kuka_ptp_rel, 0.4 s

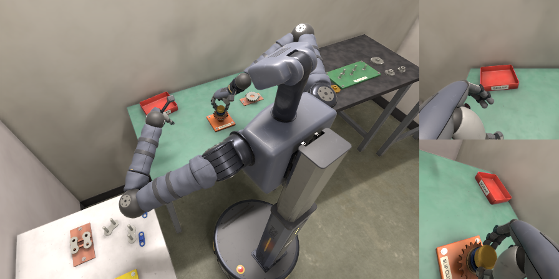R joints 111 36 -129 123 48 -43 79, 478 -85 102, 0 0 -100, 87 49 -1, 35, tips 16 21 124, 24 71 125, 7 72 125, -9 40 60, -21 40 54. L joints 35 62 -32 126 55 -65 72, 510 202 177, 9 -52 -85, -98 -18 0, 50, tips 15 -15 124, 24 -79 126, 7 -80 125, -10 -40 66, -21 -39 60. Torso joints 730. Base. Camera -281 502 1031, 52 -35 -78, -58 -81 -3

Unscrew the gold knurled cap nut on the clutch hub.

R: PTP_REL {A1 7.48, A2 -3.89, A3 -11.21, A4 -5.02, A5 16.40, A6 22.40, A7 -28.74}
R: GRIP(20.0)
R: SET_ring({ring_x 0.1, ring_y 0.9, ring_z -1.6})
R: SET_little({little_x -0.3, little_y 0.8, little_z -1.2})
L: PTP_REL {A1 0.01, A2 -0.10, A3 -0.06, A4 0.02, A5 -0.14, A6 -0.07, A7 0.05}
L: GRIP(49.8)
